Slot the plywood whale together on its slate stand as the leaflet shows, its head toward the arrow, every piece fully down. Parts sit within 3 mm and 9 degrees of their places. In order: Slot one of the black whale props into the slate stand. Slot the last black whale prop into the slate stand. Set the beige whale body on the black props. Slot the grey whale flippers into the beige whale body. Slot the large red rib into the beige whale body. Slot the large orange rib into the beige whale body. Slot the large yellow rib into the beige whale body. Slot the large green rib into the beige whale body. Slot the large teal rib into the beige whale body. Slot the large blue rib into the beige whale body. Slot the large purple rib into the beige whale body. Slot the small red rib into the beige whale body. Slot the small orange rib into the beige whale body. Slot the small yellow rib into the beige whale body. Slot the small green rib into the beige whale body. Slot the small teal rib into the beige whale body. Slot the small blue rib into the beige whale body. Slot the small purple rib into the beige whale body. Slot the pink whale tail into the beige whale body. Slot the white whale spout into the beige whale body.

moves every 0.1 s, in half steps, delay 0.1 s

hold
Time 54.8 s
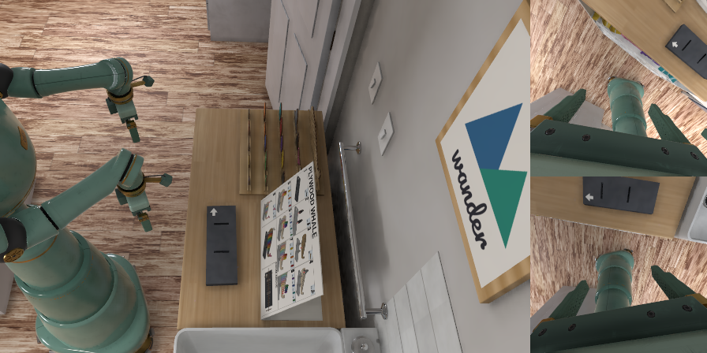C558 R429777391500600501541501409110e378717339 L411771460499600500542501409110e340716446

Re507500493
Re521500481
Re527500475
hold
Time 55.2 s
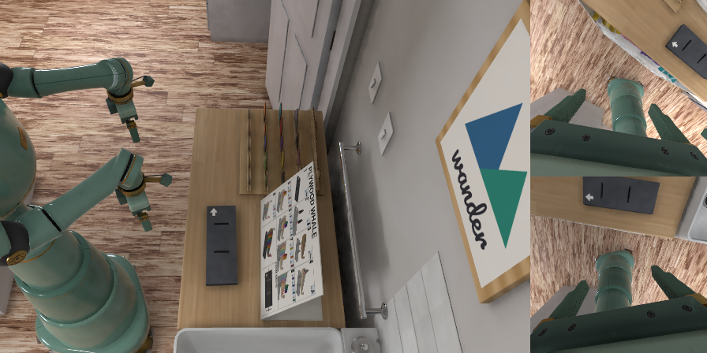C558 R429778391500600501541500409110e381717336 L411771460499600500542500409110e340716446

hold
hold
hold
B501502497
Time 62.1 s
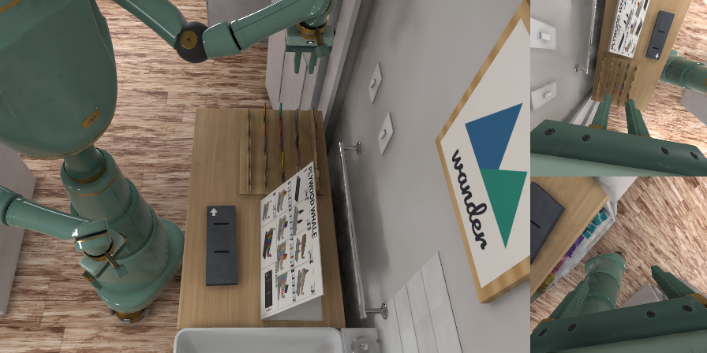C558 R413798356501600501449501414110e343737376 L534711461500600500400500496026e467683449

R500538500e500542503 L500538500e500538497
R500542500e500542503 L499540502e500540497
R497542500e501544506 L500540500e500540497
R497542500e501544506 L500542500e500540497
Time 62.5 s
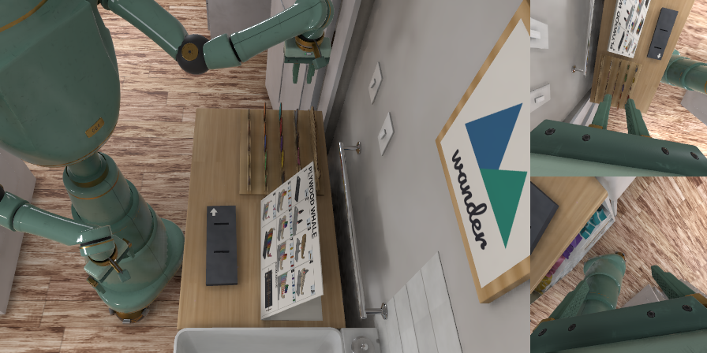C558 R413806356501600500449501414110e343743377 L534719461500600500400500496026e467689449

R499540502e501544506 L499540502e499538494
R502542501e502544504 L499542502e499540494
R500542500e502544504 L500544500e500542497
R500544500e502544504 L500546500e500544497
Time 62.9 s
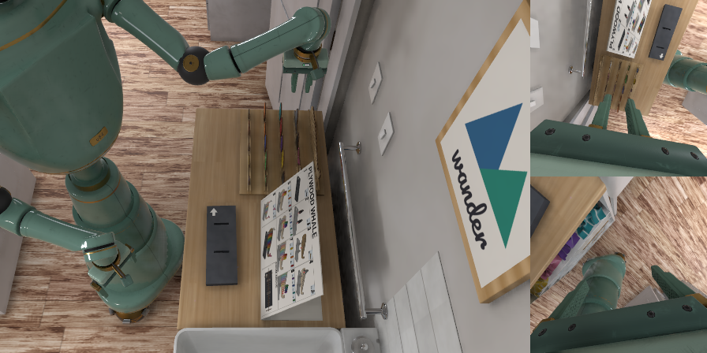C558 R413816356501600500450501414110e344755378 L534729461500600500400500496026e467700448

R500544500e502544504 L499544502e501542496
R500542500e502544504 L499540502e499540494
R498542499e501544506 L498542499e499542494
R497542500e503544507 L498542499e499542494
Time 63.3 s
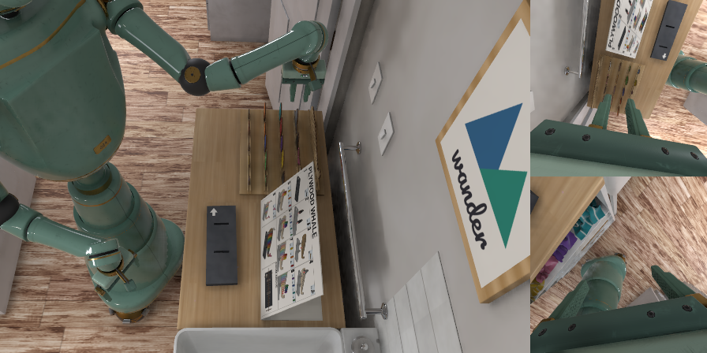C558 R413824356501600500449501414110e344762378 L534737461500600500400500496026e467706447

R500540500e503542507 L500540500e501540496
R502540501e503542507 L499538502e501538496
R500538500e503542507 L499538502e500536493
R499534502e503542510 L500534500e500534493
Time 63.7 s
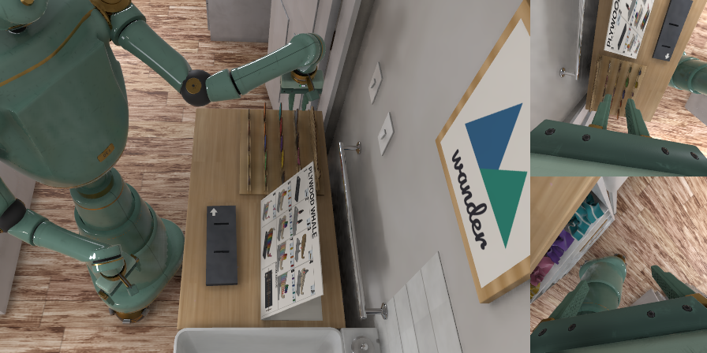C558 R413834356501600500450501414110e344773380 L534747461500600500400500496026e467716446

R497530500e504544512 L500530500e503532492
R500522500e504536512 L499522502e501522491
R500512500e505518511
Re504504508
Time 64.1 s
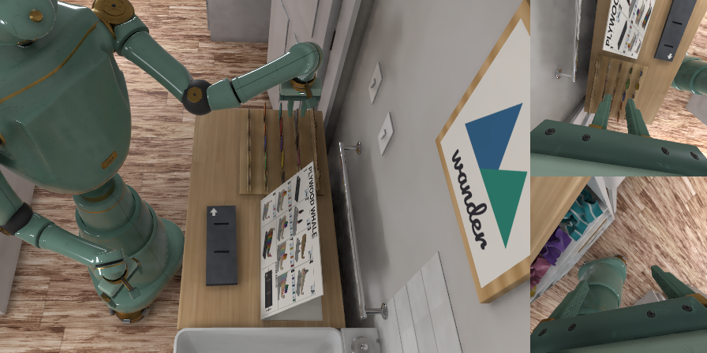C558 R413839356501600500449501414110e345780382 L534753461500600500400500496026e467721445

hold
hold
L500502500
hold
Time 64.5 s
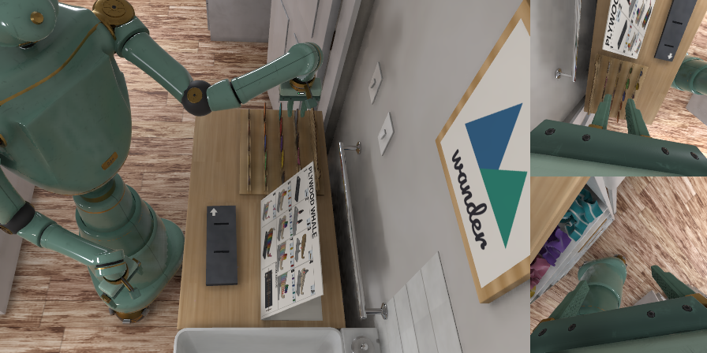C558 R413840356501600500449501414110e345780383 L534753461500600500400500496026e467721444

R500502500 L500502500
R500508500e500508500 L500508500e500508497
R499518502e500520500 L500520500e499516494
R499528502e500530500 L498530499e500526493
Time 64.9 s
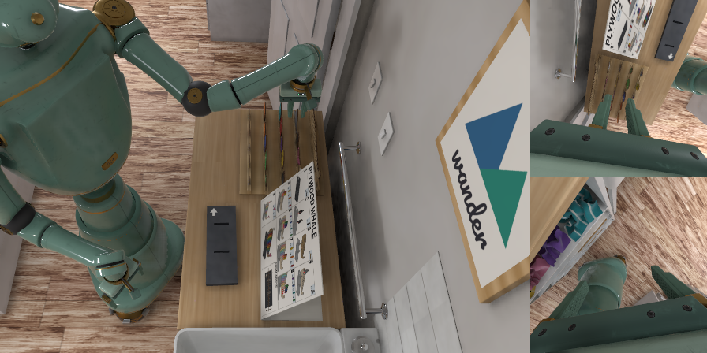C558 R413842356501600500449501414110e345782383 L534755461500600500400500496026e467723444

R500538500e500538500 L500536500e500536493
R500546500e501542498 L500544500e500544493
R500552500e500542497 L499552502e500548493
R499552502e500542497 L499552502e500548493
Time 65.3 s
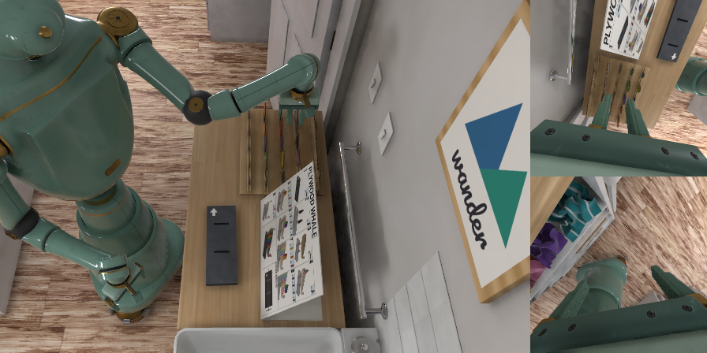C558 R413850356501600500449501414110e345788383 L534763461500600500400500496026e467729443

R497546500e500542497 L500546500502500501500e502544494
R498540499e500542500 L500540500e503542492
R500542500e501544498 L500542500e501544491
R500544500e501544498 L500544500e501546491
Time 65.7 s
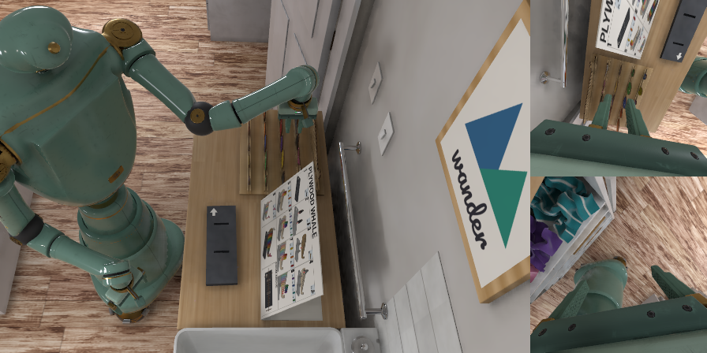C558 R412860356501600500449501414110e345797383 L534773461499600501400499496026e467738442

R500544500e501544498 L500544500e501546491
R498542499e500544500 L500542500e503544490
R499542502e500544500 L499542502e503544490
R499544502e501544498 L499546502e503548490
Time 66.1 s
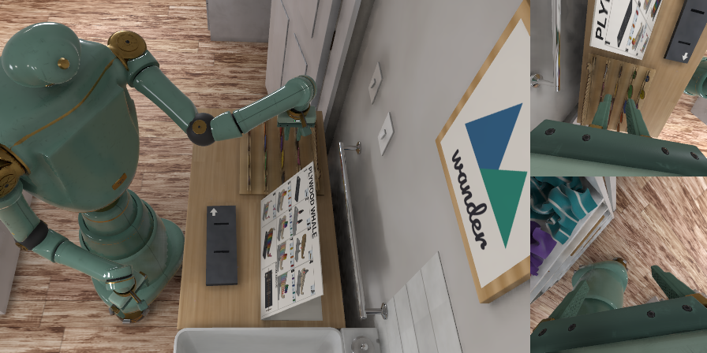C558 R413870356501600500449501414110e345809383 L534783461499600501400499496026e468750439

R499542502e501544498 L500542500e504546491
R498542499502500501500e503544500 L500542500e504544491
R498544499e503544500 L498544499e503546490
R500546500500500500500e501544498 L497546500e504548488
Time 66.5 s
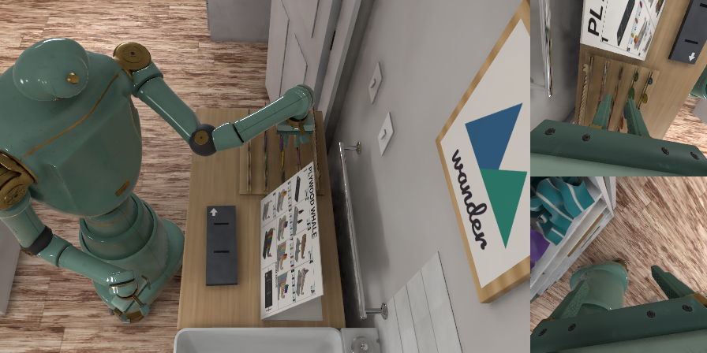C558 R412878356500600501449501414110e345816382 L534792461499600501400499496026e469757438

R499544502e498544499 L500542500e505546489
R499542502e500544500 L500540500e505544489
R500542500e500542500 L500542500e505544489
R500542500e501542498 L499544502e504544488
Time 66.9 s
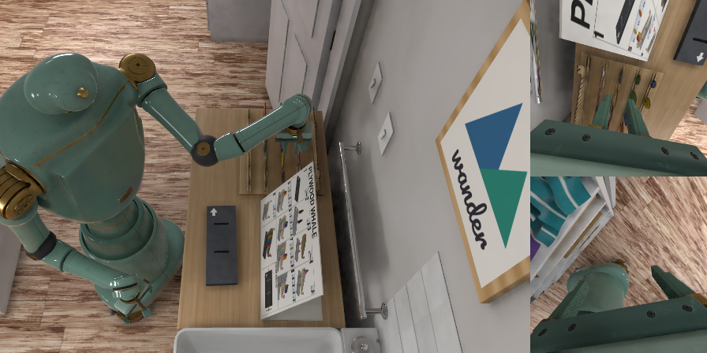C558 R412888356500600501449501414110e345825382 L534801461499600501400499496026e470767435

R500540500e500542500 L499540502e506544487
R500542500e500544500 L499540502e505544486
R500542500e500542500 L500540500e505542486
R500538500e498542499 L500538500e506540485
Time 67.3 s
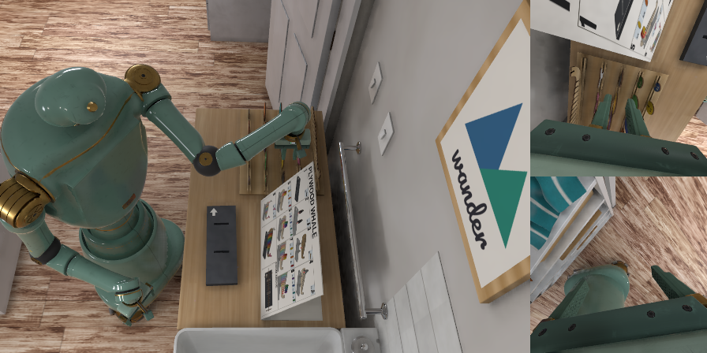C558 R412897356500600501449501414110e345834382 L534810461499600501400499496026e471776433

R500528500e499540502 L499528502e508534486
R500520500e499530502 L497518500500500500500e506524487
Re500516500 L497506500e501510491
R500502500498500499500 Le500500497
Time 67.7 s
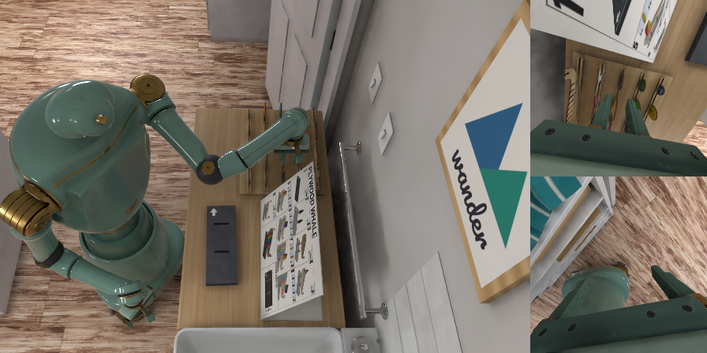C558 R413902356500600501449501414110e345842382 L534815461499600501400499496026e472783430

L499500502
hold
hold
hold
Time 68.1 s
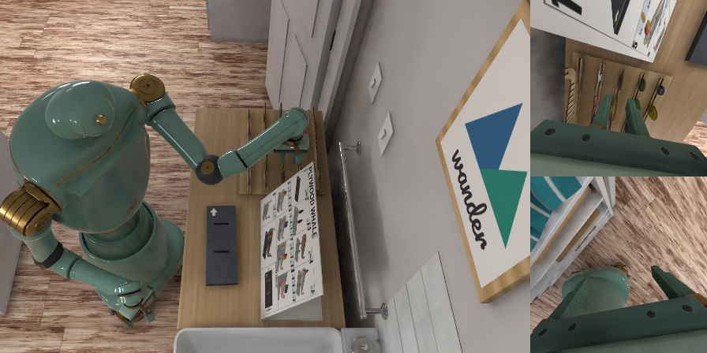C558 R413902356501600500449500414110e345842382 L534815461499600501400499496026e472783430

R500500500 L502498501500500497500
L508494506499500494500
L522488511499498492500
L536478518499498484500e520508524
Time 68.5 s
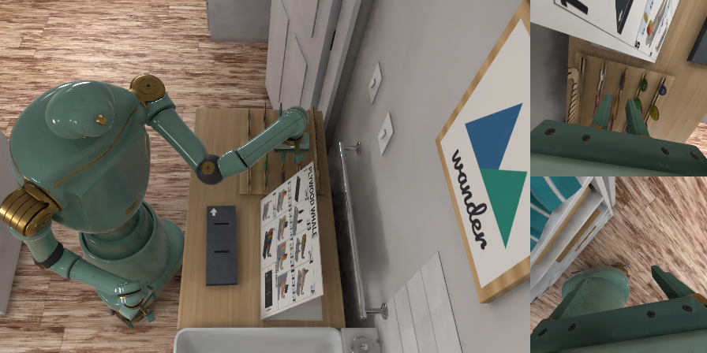C558 R413902356501600500449500414110e345842382 L536814462503600500400503496026e473783431

L550466526497498476500e526516533
L560456533496500470500e532516542
L568444539496502468500e536514553
L574434540498506464500e539516562
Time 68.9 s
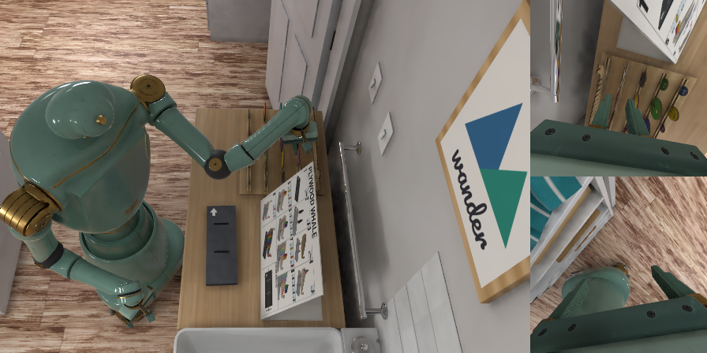C558 R413902356501600500449500414110e345842382 L548805468522598498403522495026e480786439

L573426542502510462500e538520571
L568422539505514462500e537520580
L563420532507518463500e535520589
L553430525509524467500e531520595
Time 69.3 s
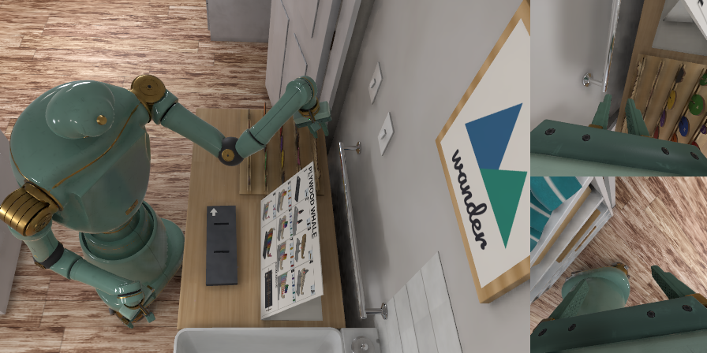C558 R413902356501600500449500414110e345842382 L562791476544590498410544503026e486788451

L542442517513528475500e526516602
L532458510516532482500e520512610
L518480506517534490500e513510612
L507502505517532500500e507506615
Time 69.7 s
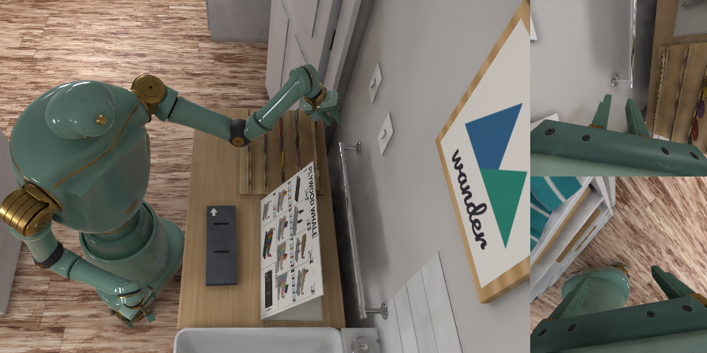C558 R413902356501600500449500414110e345842382 L570780479557582496421556525026e492791471

L495526507512524511500e500498615
L484546513503512520500e493490613
L474560523498498528500e487484611
L463572535493486534500e483480608
